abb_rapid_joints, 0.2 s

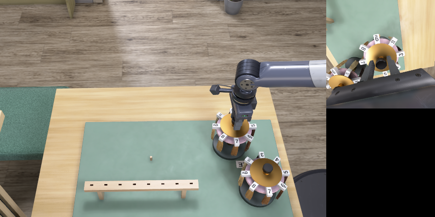R joints 15 39 66 0 75 163, 566 -132 173, 0 0 -100, 4 -100 0, 37. Torso joints 398. Base. Camera 821 539 1144, -2 -60 -80, -100 3 0
MoveAbsJ [14.8,39.1,66.2,0.3,74.7,163.1], vmax, fine, tool0;
g_MoveTo 37.4;
Set_torso [397.9];
Set_base [0.0,0.0,0.0];

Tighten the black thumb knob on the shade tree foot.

MoveAbsJ [14.9,38.9,66.4,0.4,74.4,140.4], vmax, fine, tool0;
g_MoveTo 43.0;
Set_base [-0.1,0.1,0.0];
